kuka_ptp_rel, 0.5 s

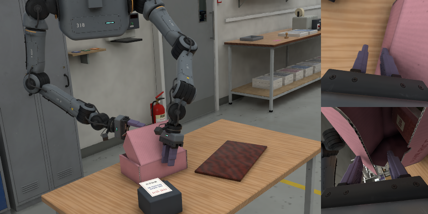R joints -5 13 -54 80 5 14 -78, 361 106 935, 64 75 -16, -18 -5 -98, 56. L joints 46 23 -70 51 -53 -17 -150, 532 166 858, 8 -24 -97, -94 -34 0, 30. Torso joints 636. Base. Camera 1877 -239 1502, -92 27 -28, 29 95 -6

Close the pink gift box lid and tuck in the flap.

R: PTP_REL {A1 0.22, A2 3.15, A3 5.71, A4 22.29, A5 -18.63, A6 -45.24, A7 24.37}
R: GRIP(55.9)
L: GRIP(30.2)
